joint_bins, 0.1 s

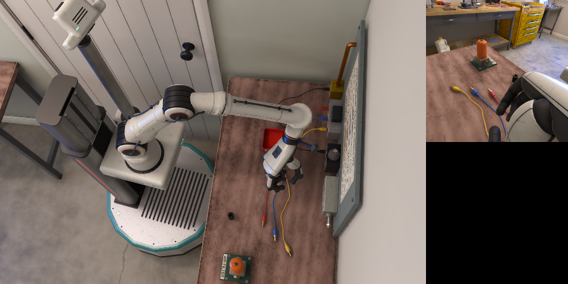R joints -16 35 80 -69 106 138, 673 -7 99, 38 -28 -88, -73 -68 -9, 11, tips 24 43 155, 25 90 157, 9 61 105, -14 57 94, -30 55 85. Torso joints 458. Base. Camera 727 -517 1739, -21 34 -92, 95 29 -11

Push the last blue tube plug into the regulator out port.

133 134 121 125 138 129 20 128 128 128 128 128 128 128 128 128 128 128 128 128 128 128 128 128 128 128
